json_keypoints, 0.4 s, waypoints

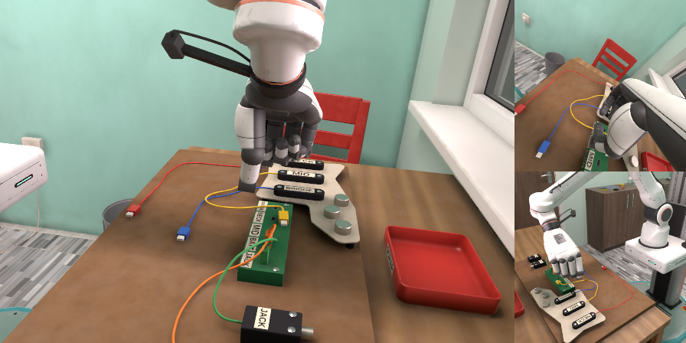R 612 59 837, -8 1 -100, 5 100 1, 9, tips 24 45 155, 25 89 157, 9 62 105, -14 57 94, -30 55 84. Base. Camera 691 -515 1106, -12 91 -40, 99 15 6
{"arm": {"points": [621.8, 57.6, 956.5, 611.0, 44.6, 836.7, 612.6, 73.8, 837.0], "thumb": [24.4, 44.8, 154.6], "index": [24.7, 88.7, 156.9], "middle": [8.8, 62.0, 105.3], "ring": [-13.7, 56.6, 93.9], "little": [-30.0, 55.5, 84.2]}, "base": [0.0, 0.0, 0.000]}

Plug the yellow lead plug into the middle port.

{"arm": {"points": [589.2, 62.5, 968.5, 596.6, 47.8, 848.7, 596.5, 77.0, 848.7], "thumb": [24.4, 45.0, 155.0], "index": [24.5, 88.6, 156.8], "middle": [8.3, 62.1, 105.0], "ring": [-13.8, 56.7, 93.8], "little": [-29.6, 55.4, 84.3]}, "base": [0.2, 0.0, 0.000]}
